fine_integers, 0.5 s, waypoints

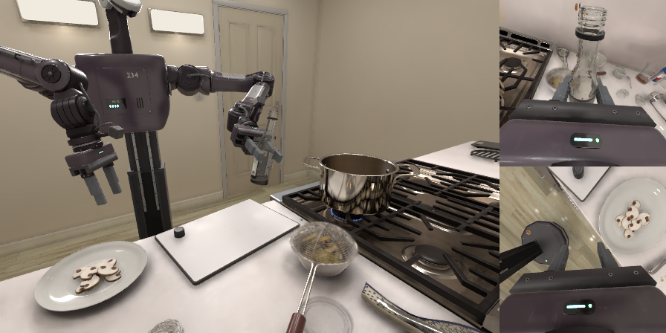R 490 -14 123, 8 19 -98, 94 -33 1, 55. L 592 375 214, 95 12 -28, 19 -95 24, 45. Camera 1143 174 384, -91 25 -32, 27 96 -2
49024,-1442,12311,-24588,-17520,-2659,5528,59207,37487,21380,24150,4652,18354,4507

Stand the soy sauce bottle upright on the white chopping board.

49025,-1432,12311,-24586,-17522,-2661,5528,57882,28091,13621,25631,1099,18985,3564
